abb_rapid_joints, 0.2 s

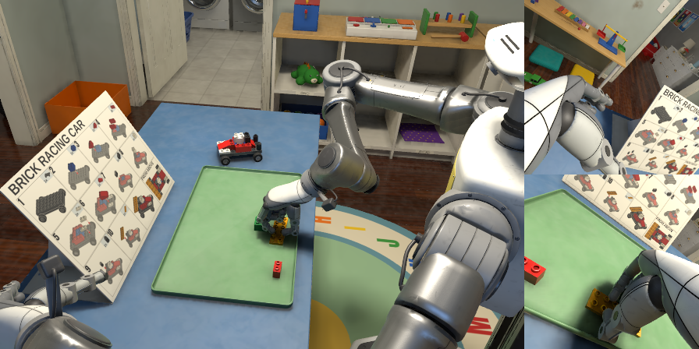R joints 86 26 -91 135 38 -91 111, 450 100 775, 4 1 -100, 94 34 4, 6, tips 17 35 122, 18 65 124, 7 47 73, -11 44 65. L joints 9 61 44 85 -94 84 -126, 537 579 995, 47 -79 -40, -77 -59 26, 104, tips 9 10 133, 25 -112 135, 6 -113 135, -11 -113 131. Torso joints 520. Camera 88 778 1459, 43 -71 -56, -85 -53 2
T_ROB_R: MoveAbsJ [86.2,26.4,-91.2,134.9,38.3,-90.8,111.0], vmax, fine, tool0;
T_ROB_R: g_MoveTo 5.5;
T_ROB_R: Set_thumb [17.0,34.6,122.3];
T_ROB_R: Set_index [18.4,65.4,123.9];
T_ROB_R: Set_middle [6.9,47.3,73.0];
T_ROB_R: Set_ring [-10.7,44.4,65.0];
T_ROB_L: MoveAbsJ [9.2,61.2,44.5,85.4,-93.9,83.8,-126.3], vmax, fine, tool0;
T_ROB_L: g_MoveTo 103.7;
T_ROB_L: Set_thumb [8.8,9.9,133.1];
T_ROB_L: Set_index [24.9,-112.5,134.8];
T_ROB_L: Set_middle [6.5,-112.6,135.3];
T_ROB_L: Set_ring [-11.4,-113.2,131.3];
Set_torso [520.3];

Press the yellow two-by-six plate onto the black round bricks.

T_ROB_R: MoveAbsJ [86.7,26.7,-90.4,135.2,39.3,-90.9,110.7], vmax, fine, tool0;
T_ROB_R: g_MoveTo 0.0;
T_ROB_R: Set_thumb [17.1,38.6,121.1];
T_ROB_R: Set_index [18.7,61.6,122.5];
T_ROB_R: Set_middle [6.8,47.3,72.6];
T_ROB_R: Set_ring [-10.7,44.5,64.7];
